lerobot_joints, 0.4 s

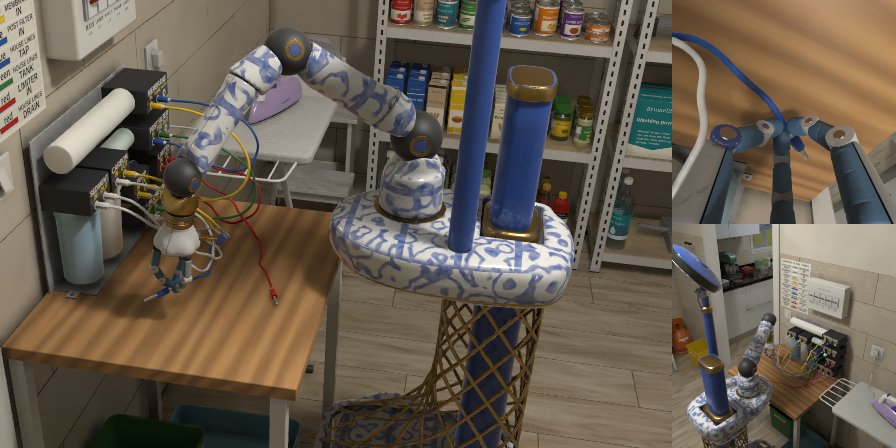R joints -16 50 26 92 142 -41 159, 515 284 74, 12 -1 -99, 14 99 1, 3, tips 0 -10 145, 9 7 146, -7 1 144. Torso joints 583. Base. Camera -54 1747 1075, 14 -87 -48, -98 -18 4
{"j1.pos": -16.0, "j2.pos": 50.3, "j3.pos": 25.7, "j4.pos": 92.1, "j5.pos": 142.1, "j6.pos": -40.7, "j7.pos": 159.3, "grip.pos": 2, "thumb_x.pos": 0.0, "thumb_y.pos": -9.7, "thumb_z.pos": 145.3, "index_x.pos": 9.5, "index_y.pos": 6.6, "index_z.pos": 146.0, "middle_x.pos": -6.7, "middle_y.pos": 1.0, "middle_z.pos": 143.7, "t1.pos": 582.9, "forward.pos": 0.0, "left.pos": 0.0, "turn_left.pos": 0.0}

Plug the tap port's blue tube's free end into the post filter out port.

{"j1.pos": -15.1, "j2.pos": 37.1, "j3.pos": 24.9, "j4.pos": 113.7, "j5.pos": 142.7, "j6.pos": -31.8, "j7.pos": 168.3, "grip.pos": 8, "thumb_x.pos": 0.0, "thumb_y.pos": 7.9, "thumb_z.pos": 134.2, "index_x.pos": -14.6, "index_y.pos": -8.5, "index_z.pos": 127.9, "middle_x.pos": 13.4, "middle_y.pos": -8.2, "middle_z.pos": 128.7, "t1.pos": 582.9, "forward.pos": 0.0, "left.pos": -0.1, "turn_left.pos": 0.0}
